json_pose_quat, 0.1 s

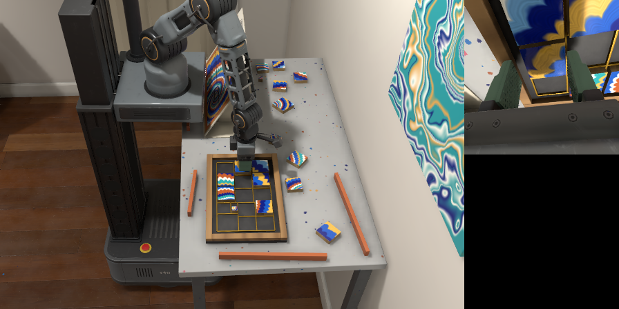R 317 -242 874, -1 0 -100, 3 -100 0, 57. Base. Camera 262 -1329 2007, 1 70 -71, 100 0 1
{"arm": {"position": [0.317, -0.242, 0.874], "rotation": [0.000, -1.000, -0.015, 0.003], "gripper": 0.057}, "base": [0.000, 0.000, 0.000]}

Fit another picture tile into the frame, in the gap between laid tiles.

{"arm": {"position": [0.344, -0.217, 0.886], "rotation": [0.000, -1.000, -0.013, 0.002], "gripper": 0.064}}
